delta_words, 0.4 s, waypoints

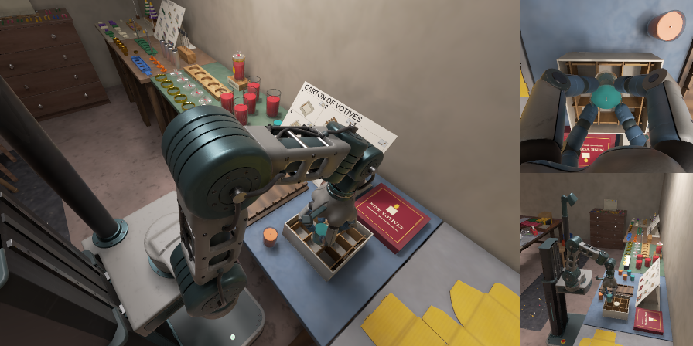R 189 551 315, 0 100 -1, 11 1 99, 39, tips 0 -27 157, 28 0 156, 0 31 157, -31 0 157. Base. Camera 694, 3 73 68, 100 -4 0

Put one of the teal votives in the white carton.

R right 1 down 4 away 9 tipaway 0 close 14t500511496i484500493m500482493r518500493 B500500500
